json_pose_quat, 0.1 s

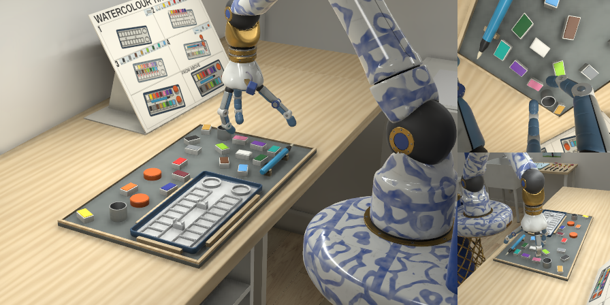R 498 -236 61, -1 0 -100, 99 14 -1, 101, tips 0 -112 126, 28 16 147, -28 16 147. Base. Camera -178 1164 716, 41 -81 -42, -89 -45 0
{"arm": {"position": [0.498, -0.236, 0.061], "rotation": [0.002, -0.655, -0.755, 0.004], "gripper": 0.101, "thumb": [0.000, -0.112, 0.126], "index": [0.028, 0.016, 0.147], "middle": [-0.028, 0.016, 0.147]}, "base": [0.000, 0.000, 0.000]}

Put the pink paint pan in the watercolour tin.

{"arm": {"position": [0.500, -0.242, 0.056], "rotation": [0.002, -0.672, -0.741, 0.004]}}
